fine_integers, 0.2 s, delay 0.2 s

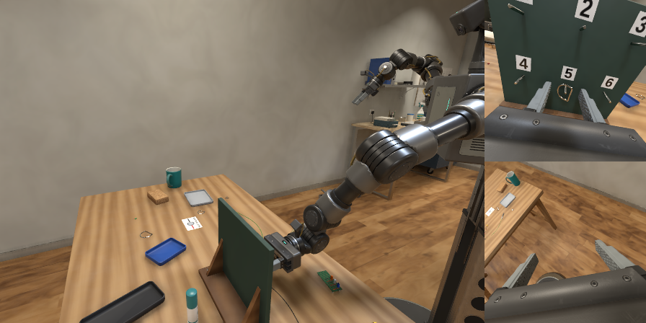R 416 -415 1305, 61 9 -79, 12 -99 -2, 110. L 619 635 941, 62 77 -10, 78 -63 0, 54. Base. Camera 434 1151 1397, 37 -88 -30, -92 -39 2
41601,-41496,130460,-29128,-1708,-10025,11000,61854,63478,94136,-17871,-8541,-16137,5385,0,0,0

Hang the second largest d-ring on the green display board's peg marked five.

41599,-41491,130463,-29127,-1709,-10027,11000,60729,62049,94211,-17924,-8583,-16108,5385,-1,1,0
